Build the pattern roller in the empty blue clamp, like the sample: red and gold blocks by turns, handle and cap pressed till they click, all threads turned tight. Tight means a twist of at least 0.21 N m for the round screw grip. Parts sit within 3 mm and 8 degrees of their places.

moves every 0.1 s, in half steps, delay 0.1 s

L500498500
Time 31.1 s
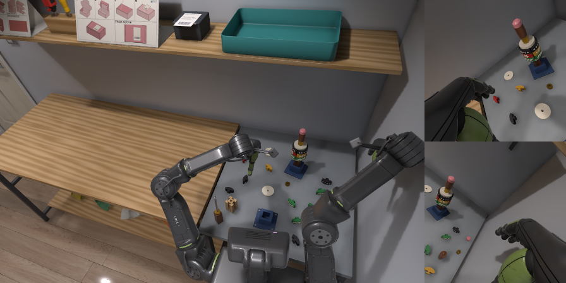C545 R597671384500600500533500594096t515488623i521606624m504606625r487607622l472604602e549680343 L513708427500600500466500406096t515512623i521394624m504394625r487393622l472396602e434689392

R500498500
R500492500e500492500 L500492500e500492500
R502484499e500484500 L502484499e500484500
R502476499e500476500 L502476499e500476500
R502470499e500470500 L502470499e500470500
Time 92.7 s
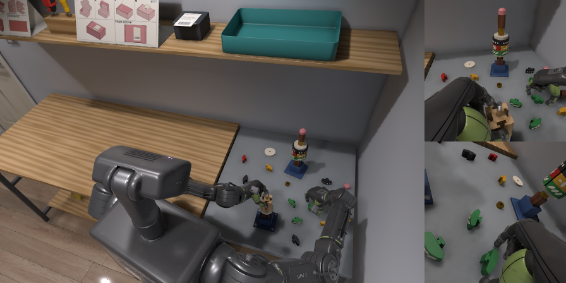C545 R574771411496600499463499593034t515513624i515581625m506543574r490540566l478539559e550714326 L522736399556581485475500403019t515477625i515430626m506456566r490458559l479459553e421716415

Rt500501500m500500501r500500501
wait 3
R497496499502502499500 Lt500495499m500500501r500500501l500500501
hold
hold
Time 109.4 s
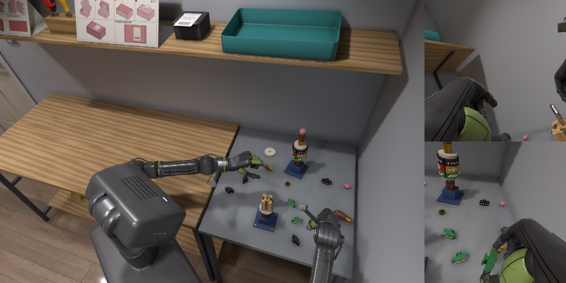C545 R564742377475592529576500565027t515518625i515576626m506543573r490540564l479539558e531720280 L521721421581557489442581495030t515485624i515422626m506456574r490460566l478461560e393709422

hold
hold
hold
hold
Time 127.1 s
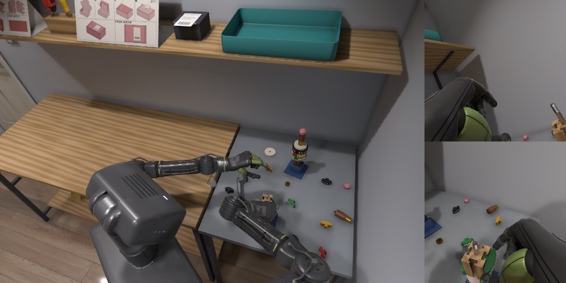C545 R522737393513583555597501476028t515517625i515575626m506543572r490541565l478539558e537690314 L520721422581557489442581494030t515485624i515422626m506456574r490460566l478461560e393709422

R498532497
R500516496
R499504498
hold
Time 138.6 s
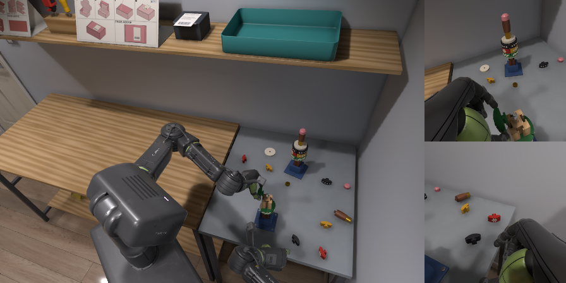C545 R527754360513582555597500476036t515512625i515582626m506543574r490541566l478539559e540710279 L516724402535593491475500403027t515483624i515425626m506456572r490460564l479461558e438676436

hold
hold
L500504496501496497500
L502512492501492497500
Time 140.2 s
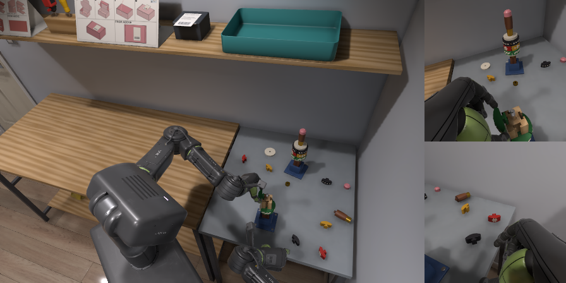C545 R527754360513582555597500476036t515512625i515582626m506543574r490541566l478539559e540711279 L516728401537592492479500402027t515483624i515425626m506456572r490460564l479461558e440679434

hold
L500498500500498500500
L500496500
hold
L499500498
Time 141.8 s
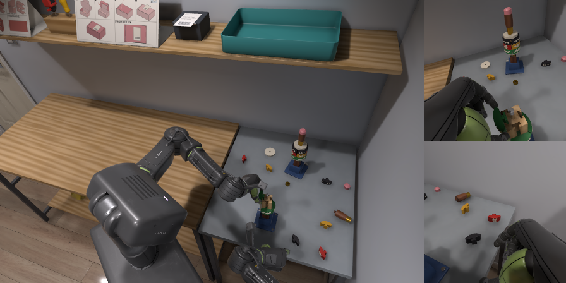C545 R527754360513582555597500476036t515512625i515582626m506543574r490541566l478539559e540710279 L516730401537592493480500402027t515483624i515425626m506456572r490460564l479461558e440680434

L498536501502506499500
L497542499502506499500
L499538498499506498500
L500532500499504498500
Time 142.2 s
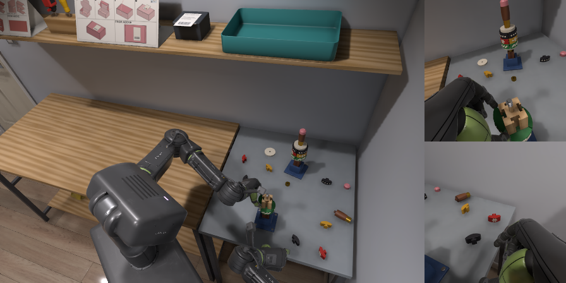C545 R527754360513582555597500476036t515512625i515582626m506543574r490541566l478539559e540710279 L516739401538592492476501403027t515483624i515425626m506456572r490460564l479461558e438684434

L500518500
hold
hold
hold
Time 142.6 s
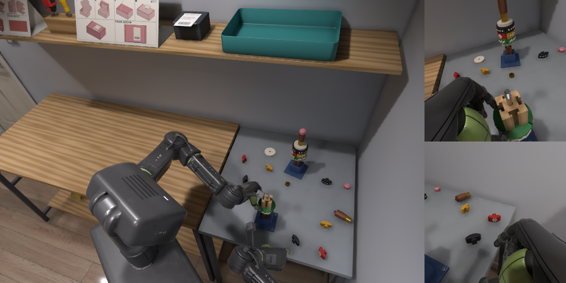C545 R527754360513582555597500476036t515512625i515582626m506543574r490541566l478539559e540710279 L516742402538592491475501403027t515483624i515425626m506456572r490460564l479461558e437686433

Rt500505500i500496500 L499496498500502500500t500499500i500501500
Lt501500500i500501500
Ri500495500 Lt500502500i500498500
R503498501498498501500t500504500i500495500 L496496500502500499500t500505500i500495500
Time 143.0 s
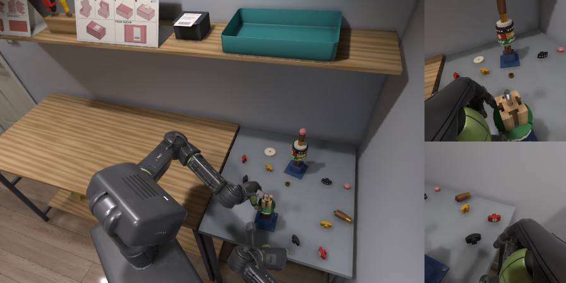C545 R527754360513582555597500476030t515516625i515578626m506543574r490541566l478539559e540710279 L516742402538592491474501403029t515484624i515425626m506456572r490460564l479461558e437685434

R518502511494490501500t501512498i502487498m500500499r500500499l501500499 L487492510t500509500i500490500m500500501r500500501
R538506522487478501500t500502500i500498500m500501500r500500501l501500500 L478490526500498500500t500505500l500500501e471482514
R566510538473460501500t500499500m500501500r500500501 L472494555i500496499m500500501r500500501e446478519
R590512552463442500500i499505500m500500501 L468502581m500500501r500500501e427474521
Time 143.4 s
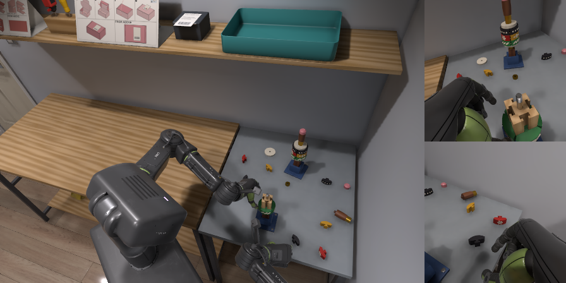C545 R534756364504588547600499493023t515521624i515573626m506544574r490540566l479539559e544704278 L512741408538592491475501403040t515491624i515415626m506456573r490460565l478461559e430683436

R601510560459432496500 L470510600499500503500
R604510560457428493500e527424540 L475518609
R600508558457426485500e517432557 L480524610500498500500
R595508554460426479500e505444569 L484526608500498500500
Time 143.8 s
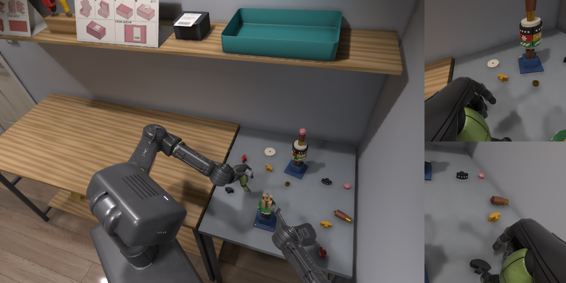C545 R556759377493599515590500544025t515519624i515574625m506544575r490540566l479539559e550688286 L507745431537592491476500403039t515491624i515416625m506456574r490460566l478461559e415678439

R586512550464426472500 L485530607
R582512547467426466500 L490530607
R575516542471426461500 L492534606501498502500
R567520537477430460500 L494534607
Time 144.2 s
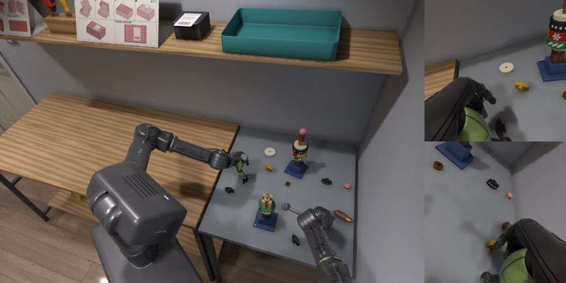C545 R577763388519598490548499588025t515519624i515574625m506544575r490540566l479539559e547682300 L505754458536593491476499403039t515491624i515416625m506456574r490460566l478461559e410678439

R550524527485450469500 L495538604e521504500
R531526517492470482500 L496540601
R513518506498486492500 L498540593
L499542579501498502500
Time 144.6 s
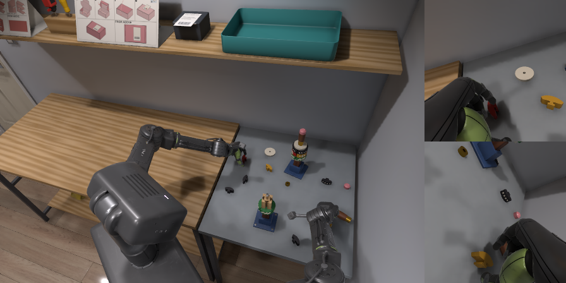C545 R583767391532594490530500595025t515519624i515574625m506544575r490540566l479539559e543685308 L504762477536593490476499403039t515491624i515416625m506456574r490460566l478461559e416680438

L500536553
L501528530
L499514510
hold
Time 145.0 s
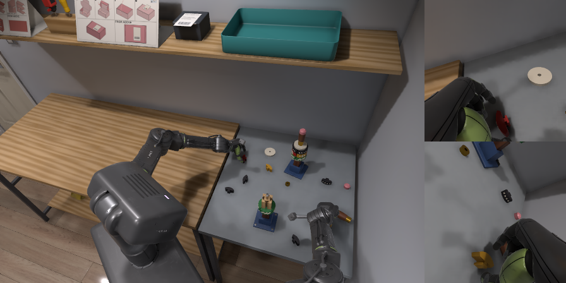C545 R583767391533594490530499595025t515519624i515574625m506544575r490540566l479539559e543685307 L504769486535593491477499403039t515491624i515416625m506456574r490460566l478461559e422684437

L500498496
hold
hold
hold
L500496496
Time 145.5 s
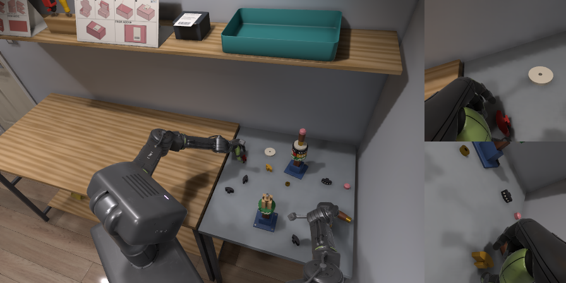C545 R583767391533594490530499595025t515519624i515574625m506544575r490540566l479539559e543685307 L504769486535593491477499403039t515491624i515416625m506456574r490460566l478461559e422684437

hold
L500496496
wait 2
L500506496t500498500i500502500
L501514495m500500499r500500499l501500499
L501514495i500502500m499500500r499500500l501500500
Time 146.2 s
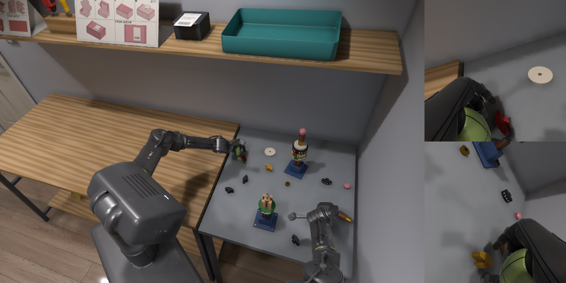C545 R583767391533594490530499595025t515519624i515574625m506544575r490540566l479539559e543685308 L504771486535593491477499403038t515489624i515417625m506456574r490460565l479461559e423685437

L500508496t500498500i500502500m500500499
L498504497t500499500m500500501r500500501
Lt500499500i500502500m501500500r501500500
Lt500499500
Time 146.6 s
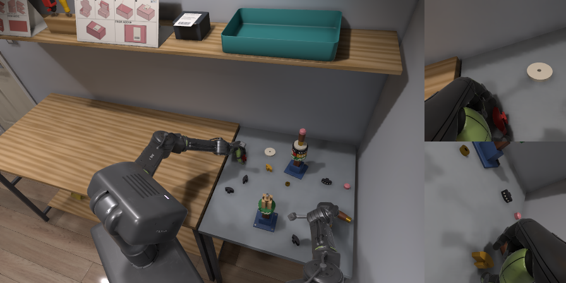C545 R583767391533594490530499595025t515519624i515574625m506544575r490540566l479539559e543685308 L504773485535593491477499403035t515488624i515419625m506456574r490460566l479461559e424686436

Lm500500501
Lt500495500i500505500r499500500
hold
Lt500495500i500505500
Lt500496500i500504500
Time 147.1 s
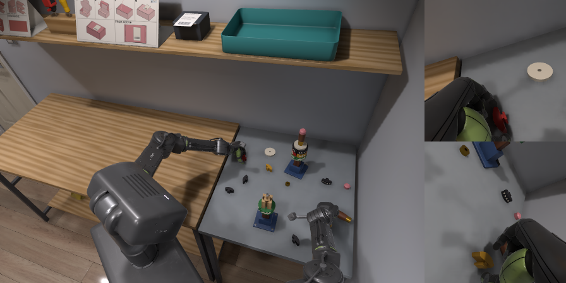C545 R583767391533594490530499595025t515519624i515574625m506544575r490540566l479539559e543685308 L504773485535593491477499403028t515484624i515424625m506457575r490460566l479461559e424686436

Lt500501500i500500501
Lt500501500m500500499
L498494497t500499500i500502500m500500498r500500499l500500499
L498480485t500498500
L499464470
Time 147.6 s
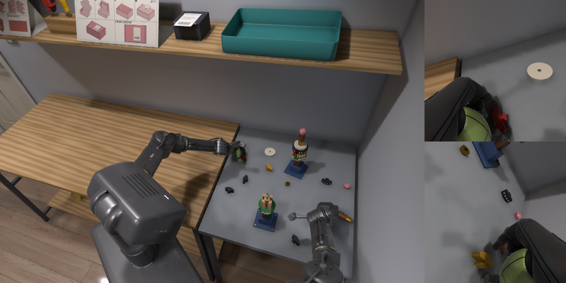C545 R583767391533594490530499595025t515519624i515574625m506544575r490540566l479539559e543685308 L504771485535593491477499403027t515483624i515425626m506456573r490460565l479461559e422686437

L502448443t500498500i500502500
L507438420e467468510
L512432403t500496500i500505500m500500502r500500501l500500501e474472508
L516434394t500496500i500506500e480476505
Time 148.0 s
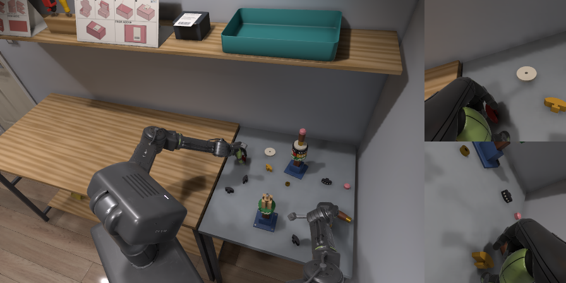C545 R583767391533594490530499595025t515519624i515574625m506544575r490540566l479539559e543685307 L506759470535593492478500403023t515481624i515428626m506457573r490460565l478461559e415680439

L517436393499502498500t500496500i500506500e493480504
L517438393t500496500i500506500
L511458427t500496500i500506500
Lt499496500i500506500
